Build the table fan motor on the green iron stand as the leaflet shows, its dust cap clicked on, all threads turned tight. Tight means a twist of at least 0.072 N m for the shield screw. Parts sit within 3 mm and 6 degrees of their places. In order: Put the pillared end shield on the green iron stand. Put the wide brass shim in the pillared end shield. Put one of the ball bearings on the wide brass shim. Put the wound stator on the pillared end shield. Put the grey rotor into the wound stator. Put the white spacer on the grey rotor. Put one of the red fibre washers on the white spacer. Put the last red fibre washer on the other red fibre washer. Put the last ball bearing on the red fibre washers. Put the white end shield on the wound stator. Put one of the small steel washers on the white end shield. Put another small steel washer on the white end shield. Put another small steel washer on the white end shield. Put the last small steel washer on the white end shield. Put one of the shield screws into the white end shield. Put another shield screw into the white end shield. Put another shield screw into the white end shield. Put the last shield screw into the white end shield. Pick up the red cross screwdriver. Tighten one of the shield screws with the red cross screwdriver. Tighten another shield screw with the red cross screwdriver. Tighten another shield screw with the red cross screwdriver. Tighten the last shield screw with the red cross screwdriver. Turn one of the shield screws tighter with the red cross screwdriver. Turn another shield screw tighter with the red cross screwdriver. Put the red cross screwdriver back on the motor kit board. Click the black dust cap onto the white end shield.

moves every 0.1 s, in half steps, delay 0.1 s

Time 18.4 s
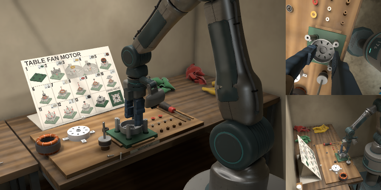C521 R492627510500600507552505415043e542505451

R510466535505560477500
R510474533502562476500
R511482532500562477500
R513486529498562475500
R513488529496560476500
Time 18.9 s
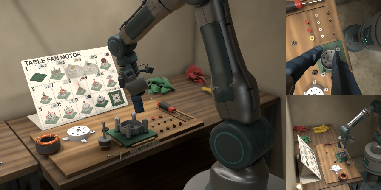C521 R494620518523597502503502400033e537507456

R510490528494560477500
R509492526490560478500
R508496527488560479500
R508498527485562482500
R507500525483562483500
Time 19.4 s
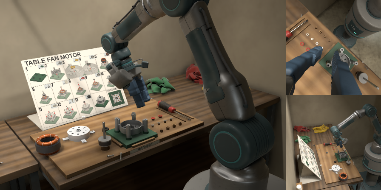C521 R496618525537590478452499412033e527516471

R507500525482560485500
R505502526480558486500
R503504526479560488500
R501508525478560491500
R501512525476560494500
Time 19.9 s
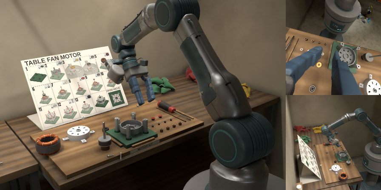C521 R496619532527580446413495450033e524529490

R499516526475560496500
R499520528476560498500
R498526530477560502500
R496538529478560504500
R495552527479556506500
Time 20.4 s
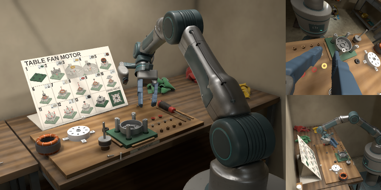C521 R496625540494565424400492502033e530542506

R497554520485540505500
R500548511492522503500
R498528501
hold
hold
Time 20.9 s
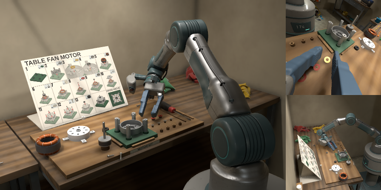C521 R495636544473557422404492527033e536551515

hold
hold
R499498498
hold
R497498497
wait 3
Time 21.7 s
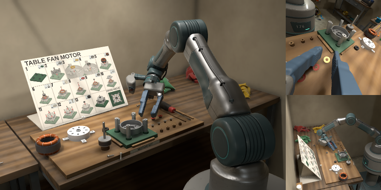C521 R495636544473558423404492527033e536551515

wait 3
R499510490500500500492
R498522482
R498526484
R499518492
R499512498500502500500
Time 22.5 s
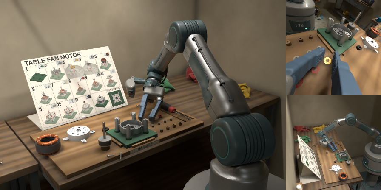C521 R495641542473557423404492527025e535551515

R499506498
hold
hold
R503500497
R505498496500500500492
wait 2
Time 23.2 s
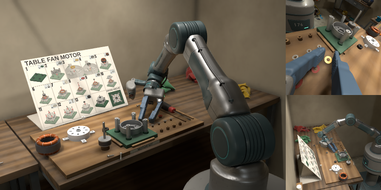C521 R495642542472557423404491528025e536552515

hold
R501496496
R501484496500498500497
R499464496
R495440491500496500500
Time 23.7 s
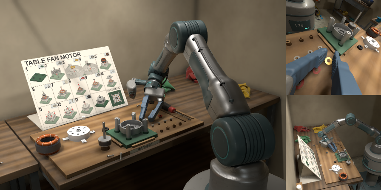C521 R495639541473557422404492527019e536550514

R493424479500494500500
R483418459500488500500
R475422441500480500500
R465442421500472500500
R462464412500468500500
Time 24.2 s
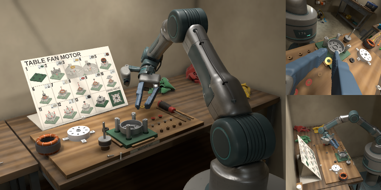C521 R491622533481557420402491517019e534541507

R462494412500468500500
R465516421500472500500
R476532445498480501500
R487534471498490501500
R499522490500496500500
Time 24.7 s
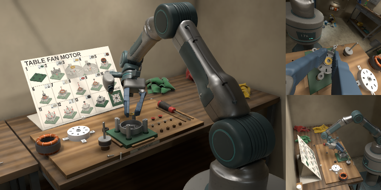C521 R483624515500557418401491494019e524535498

R501508496
R501498497
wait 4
R502498499
hold
hold
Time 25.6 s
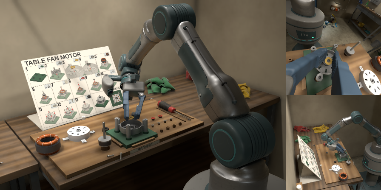C521 R483626514501557418401491493019e522536498

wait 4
R500510487
R500520477
R501522478
R501516491499502498500
R499512498
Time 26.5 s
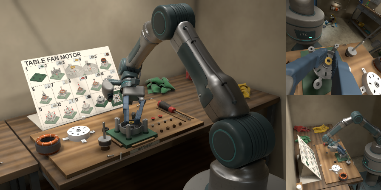C521 R483630511501557418401492494019e522537498

R500508500
hold
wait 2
R501500497
R501504497
hold
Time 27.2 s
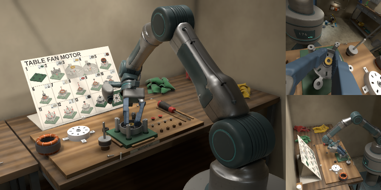C521 R483632511500557418400492494019e521538498

hold
hold
R501498497501500502503
hold
hold
hold
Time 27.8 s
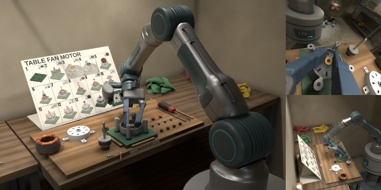C521 R483633511500557418401491494021e521538499

hold
hold
hold
R500482500
R500468500
R502460499
